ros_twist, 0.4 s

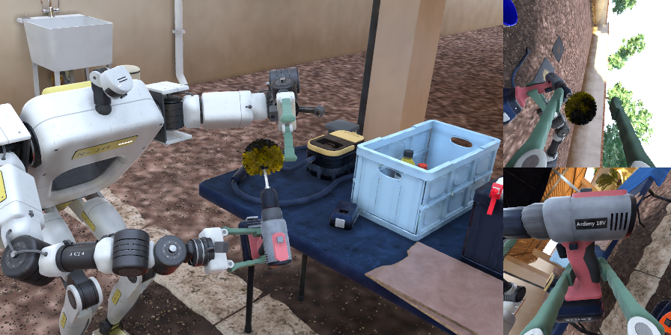R 839 62 157, 33 94 -12, 65 -32 -69, 43. L 783 181 391, 71 -69 -17, 3 -20 98, 96. Camera 1586 -753 849, -64 65 -40, 70 72 4

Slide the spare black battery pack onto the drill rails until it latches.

right_twist: {linear: {x: 0.013, y: 0.085, z: -0.016}, angular: {x: -0.22, y: -0.38, z: 0.00}}
right_gripper: {position: 0.034}
left_twist: {linear: {x: 0.010, y: 0.060, z: -0.029}, angular: {x: 0.70, y: -0.14, z: -0.15}}
left_gripper: {position: 0.096}
